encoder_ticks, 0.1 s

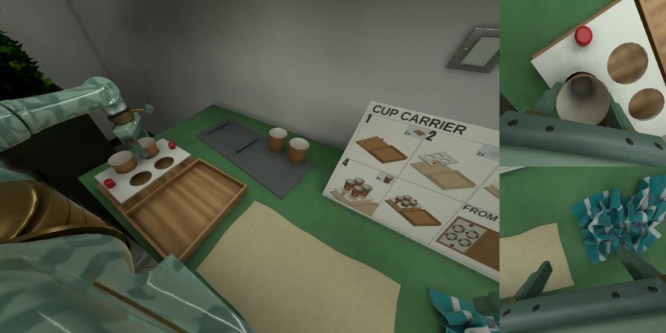R joints 85 67 -60 132 145 -133 113, 380 -283 176, 0 0 -100, 0 -100 0, 110. L joints 104 100 -100 82 127 -94 -36, 354 645 83, 11 -11 -99, -71 -71 0, 68. Torso joints 253. Base. Head 34 46. Camera 169 46 489, 57 39 -72, 56 -83 0
3018,2814,1367,3553,3697,531,3337,110,3230,3182,912,2984,3489,981,1643,68,253,0,0,2048,2439,2570

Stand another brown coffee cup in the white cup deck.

3017,2814,1367,3553,3697,531,3337,110,3223,3182,900,2985,3482,1007,1632,66,253,0,0,2048,2439,2570
